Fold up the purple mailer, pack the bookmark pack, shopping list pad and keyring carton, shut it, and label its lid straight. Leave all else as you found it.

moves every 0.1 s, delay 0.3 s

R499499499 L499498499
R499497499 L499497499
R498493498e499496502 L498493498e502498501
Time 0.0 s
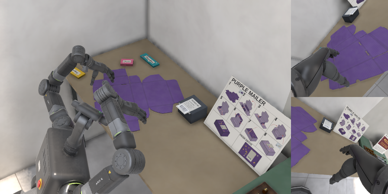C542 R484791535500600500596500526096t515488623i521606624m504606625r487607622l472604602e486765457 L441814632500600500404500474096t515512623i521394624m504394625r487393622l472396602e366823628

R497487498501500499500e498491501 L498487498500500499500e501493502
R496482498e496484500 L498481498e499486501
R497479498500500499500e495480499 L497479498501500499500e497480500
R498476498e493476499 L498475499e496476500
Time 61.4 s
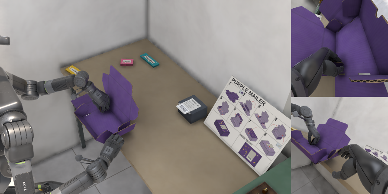C542 R460827530507574566542437566064t515507624i521586625m504586625r488587622l472588609e386824442 L441844607508598518414497552000t515463624i521450624m505450624r488452621l473450609e345816617

R473512526500504502500
R481509525500505498500
R492504525500506495500i501497500e482504516
R505498523499507492500i502496500e496504513
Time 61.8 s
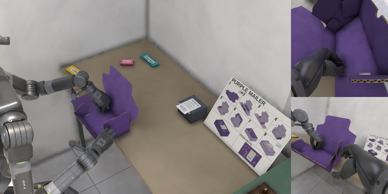C542 R450827540497575566559448562064t515507624i521588625m504586625r488587622l472588609e380827448 L441844607508598518414497552000t515463624i521450624m505450624r488452621l473450609e345816617

R514495520499507490500e504504512
R518493519498507489500i502498500e507505515
R517494518496505489500t500501500e510505514
R512497517489499493500t500504500e528504507
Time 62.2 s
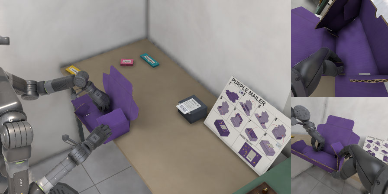C542 R444829550508574567562444555065t515507624i520587625m504586625r488587622l472588609e372829455 L441844607508598518414498552000t515463624i521450624m505450624r488452621l473450609e345816617

R507501514481492498500e544502504
R505504512476489500500t501506500i500498500r500498500l500499500
R503506511475488501500t501509501i499496500m500499500r500493500l500494500
R502507509475488504500t500510501i499496500m500498500
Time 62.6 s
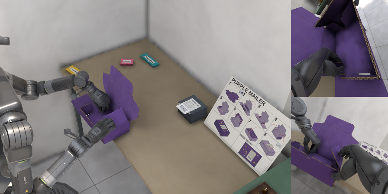C542 R450826556522576561557439555069t514502624i522586625m504586625r488587622l472588609e377831460 L441844607508598518414498552000t515463624i521450624m505450624r488452621l473450609e345816617

R503508507475488507500t500510500i500496500m500497500l500496500
R502508504477487508500t500508500m500498500r500498500l500498500
R501509500480484508500t499506500i500500501m501499501
R499511494486479506500t498503500i500501500
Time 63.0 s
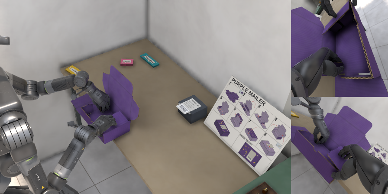C542 R450828559513592536547462580064t515505624i521583625m504585625r488581622l473583609e397831466 L441844607508598518414498552000t515463624i521450624m505450624r488452621l473450609e345816617

R497512488492474504500m500500501
R497511483496472502500t498502500i500499500m500498500r501497501
R500508481498472501500r501493501l500497500e515490481
R504504484500472500500t499499500i500504500m500502500r500502500l500506500
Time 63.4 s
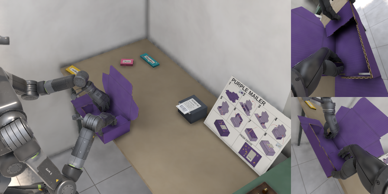C542 R450829558503599514530485594059t518509625i521582626m504584625r487582620l473581609e415826470 L441844607508598517414498552000t515463624i521450624m505450624r488452621l473450609e345816617

R507503490500472500500t499498500i500505500r500502500l501506501
R513503501499475500500m500503500r500502500
R517502513498480500500l500502500
R518502526497491500500t500499500
